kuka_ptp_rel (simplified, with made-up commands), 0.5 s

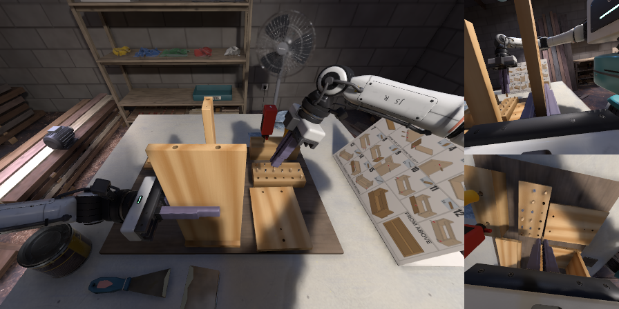R joints 90 38 -88 81 -76 78 130, 536 -134 143, -1 34 -94, -100 -3 0, 6. L joints 76 63 -111 115 14 41 46, 353 37 192, -1 -100 0, -100 1 0, 15. Torso joints 313. Base. Head 0 43. Camera 152 0 528, 73 0 -68, 0 -100 0

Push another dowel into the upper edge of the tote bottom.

R: PTP_REL {A1 7.59, A2 -2.14, A3 6.49, A4 4.86, A5 10.50, A6 4.67, A7 2.97}
R: GRIP(0.1)
L: GRIP(0.0)
